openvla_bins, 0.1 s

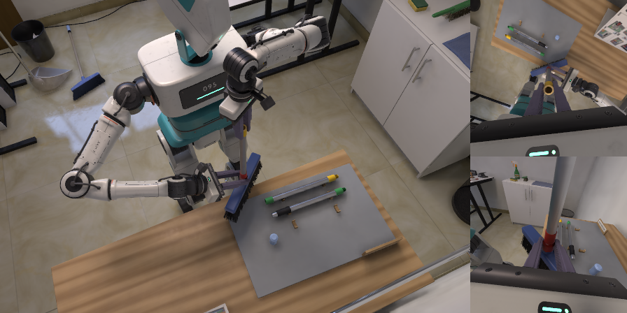R 31 74 1257, 83 -10 55, 40 79 -46, 29. L 21 -73 997, 4 50 87, -57 72 -39, 23. Base. Camera 1309, -3 -50 -87

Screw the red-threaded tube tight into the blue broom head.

128 128 128 128 128 128 0 127 129 128 132 150 166 1 128 128 128
